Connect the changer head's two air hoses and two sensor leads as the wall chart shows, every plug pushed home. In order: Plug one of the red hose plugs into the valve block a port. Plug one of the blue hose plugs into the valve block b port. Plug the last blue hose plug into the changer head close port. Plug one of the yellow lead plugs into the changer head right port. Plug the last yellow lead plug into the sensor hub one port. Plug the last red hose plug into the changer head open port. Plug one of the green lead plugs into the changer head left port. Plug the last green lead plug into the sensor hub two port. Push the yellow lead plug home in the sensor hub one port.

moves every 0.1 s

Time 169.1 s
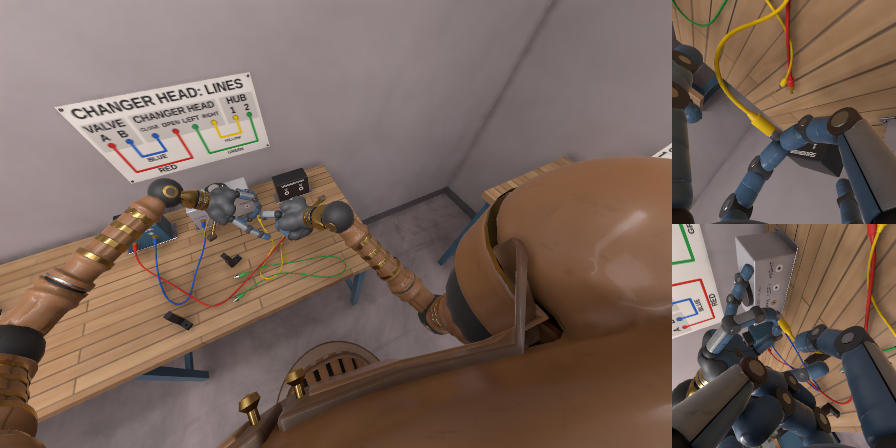C554 R442653363424553538490548413000t500527637i530500679m500477593r471500679e569673291 L423666379564570531437571469000t500508663i615500677m500491663r385500678e345616258

R481516509499500500500e475506494
R478518511e469507491
R479516511500501500500e470506491
R482514509t500507485e471505490
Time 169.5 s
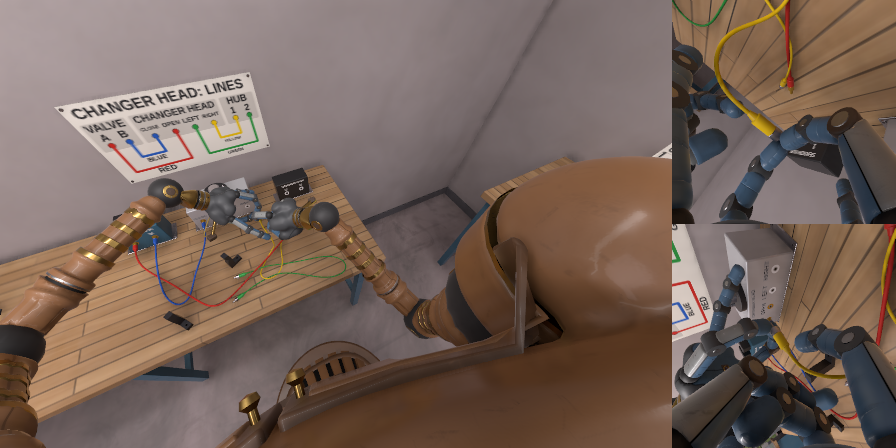C554 R433661368424553537490546412000t500527637i530500679m500477593r471500679e558676288 L423666379564570531437571469000t500508663i615500677m500491663r385500678e346616258

R486511507
R490507505
R495503502 L501499499
hold
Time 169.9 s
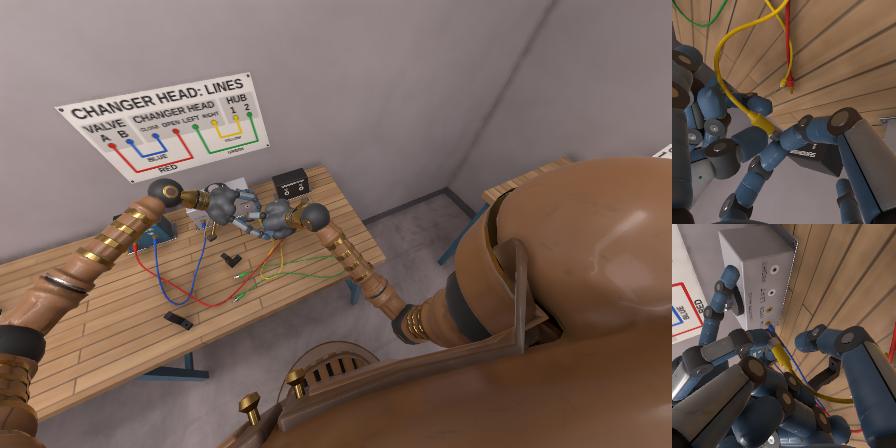C554 R427664370424554537490546412000t500527637i530500679m500477593r471500679e550677285 L423666379564570531437571469000t500508663i615500677m500491663r385500678e346616258

Rt500507486
hold
R502500499
hold
